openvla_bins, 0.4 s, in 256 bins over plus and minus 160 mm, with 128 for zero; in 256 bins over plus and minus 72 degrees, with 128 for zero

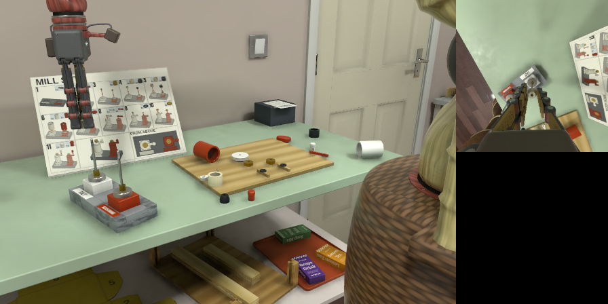R -307 -73 817, 2 95 33, -16 -32 93, 21. Camera 1253, -2 -94 -33

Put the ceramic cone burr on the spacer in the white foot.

133 148 136 128 128 128 35
